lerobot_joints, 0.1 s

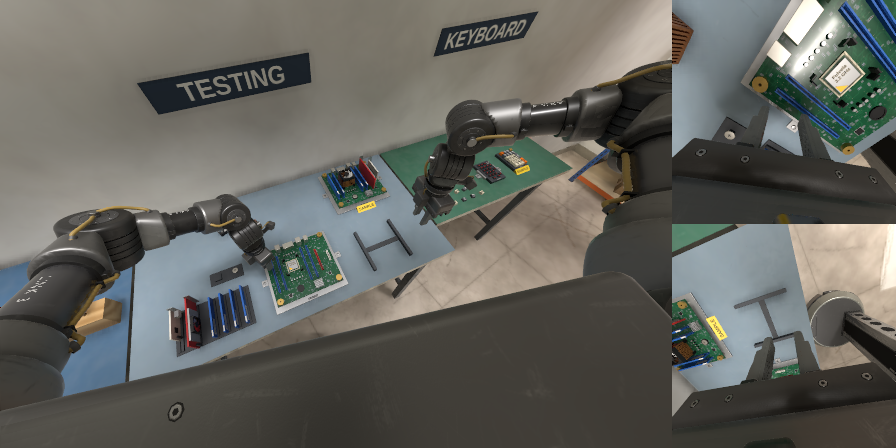R joints 96 50 -115 117 -70 -5 58, 442 -339 268, 0 0 -100, -99 -13 0, 28. L joints 65 20 -103 79 -64 -20 -85, 485 169 67, 0 1 -100, -80 -61 -1, 41. Torso joints 932. Base. Camera 119 -15 814, 53 -11 -84, -20 -98 0
{"right_j1.pos": 96.4, "right_j2.pos": 49.8, "right_j3.pos": -114.6, "right_j4.pos": 117.0, "right_j5.pos": -70.4, "right_j6.pos": -4.9, "right_j7.pos": 58.0, "right_grip.pos": 26, "left_j1.pos": 64.7, "left_j2.pos": 19.8, "left_j3.pos": -102.8, "left_j4.pos": 79.3, "left_j5.pos": -64.4, "left_j6.pos": -19.7, "left_j7.pos": -84.9, "left_grip.pos": 38, "t1.pos": 931.6, "forward.pos": 0.0, "left.pos": 0.0, "turn_left.pos": 0.0}

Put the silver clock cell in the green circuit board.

{"right_j1.pos": 96.5, "right_j2.pos": 49.9, "right_j3.pos": -114.6, "right_j4.pos": 117.0, "right_j5.pos": -70.5, "right_j6.pos": -4.8, "right_j7.pos": 58.0, "right_grip.pos": 26, "left_j1.pos": 63.9, "left_j2.pos": 26.2, "left_j3.pos": -101.2, "left_j4.pos": 79.0, "left_j5.pos": -63.0, "left_j6.pos": -18.8, "left_j7.pos": -76.6, "left_grip.pos": 30, "t1.pos": 930.8, "forward.pos": 0.1, "left.pos": 0.0, "turn_left.pos": 0.0}
